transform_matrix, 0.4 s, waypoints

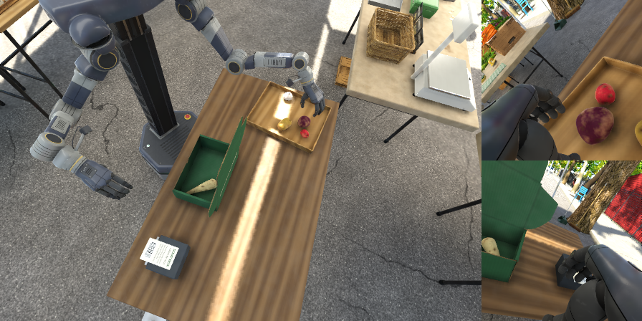R 441 -449 188, 29 25 -92, 93 13 33, 62, tips 15 8 125, 21 86 126, 4 85 125, -12 86 122, -27 88 109. L 684 395 84, 12 0 -99, -99 3 -12, 61, tips 15 -9 124, 21 -85 125, 4 -85 126, -13 -85 122, -27 -86 109. Base. Camera 909 -422 1015, -26 36 -90, 72 69 7
right matrix: -0.204 0.934 0.295 0.441 0.960 0.131 0.249 -0.449 0.194 0.334 -0.923 0.188; gripper: 0.062; thumb: 0.015 0.008 0.125; index: 0.021 0.086 0.126; middle: 0.004 0.085 0.125; ring: -0.012 0.086 0.122; little: -0.027 0.088 0.109
left matrix: -0.026 -0.992 0.121 0.684 -1.000 0.026 0.000 0.395 -0.004 -0.121 -0.993 0.084; gripper: 0.061; thumb: 0.015 -0.009 0.124; index: 0.021 -0.085 0.125; middle: 0.004 -0.085 0.126; ring: -0.013 -0.085 0.122; little: -0.027 -0.086 0.109
base: 0.000 0.000 0.000

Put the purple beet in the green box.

right matrix: -0.204 0.934 0.294 0.441 0.959 0.130 0.250 -0.449 0.195 0.333 -0.922 0.188
left matrix: 0.027 -0.993 0.119 0.690 -1.000 -0.026 0.007 0.378 -0.004 -0.119 -0.993 0.080; gripper: 0.073; thumb: 0.015 -0.002 0.124; index: 0.021 -0.092 0.125; middle: 0.004 -0.092 0.126; ring: -0.013 -0.093 0.122; little: -0.028 -0.093 0.107
